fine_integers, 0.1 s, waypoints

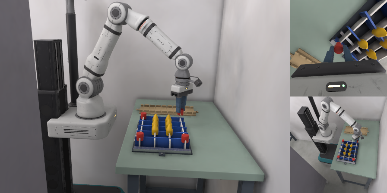R 529 -130 91, 0 1 -100, -63 -77 0, 27. Camera 423 -1237 458, -6 96 -27, 100 6 2
52915,-12985,9114,-29524,10545,94,2684

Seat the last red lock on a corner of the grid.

52841,-13249,8458,-29573,10544,89,52
